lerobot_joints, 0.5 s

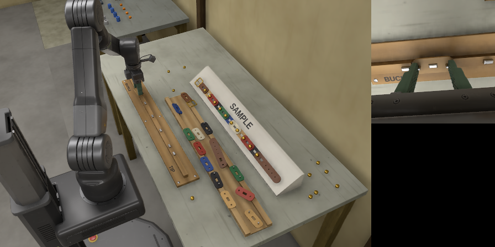R joints -65 48 82 0 50 64, 345 452 42, 0 1 -100, 0 -100 -1, 52. Torso joints 477. Base. Camera 83 -791 1020, 26 67 -70, 91 -41 -5
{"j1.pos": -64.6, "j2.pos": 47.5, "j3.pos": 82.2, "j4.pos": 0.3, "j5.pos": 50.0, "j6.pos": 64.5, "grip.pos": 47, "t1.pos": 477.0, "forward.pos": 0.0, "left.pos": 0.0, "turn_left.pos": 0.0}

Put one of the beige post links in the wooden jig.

{"j1.pos": -64.5, "j2.pos": 47.6, "j3.pos": 82.1, "j4.pos": 0.4, "j5.pos": 50.0, "j6.pos": 64.4, "grip.pos": 60, "t1.pos": 476.9, "forward.pos": 0.0, "left.pos": 0.1, "turn_left.pos": 0.0}
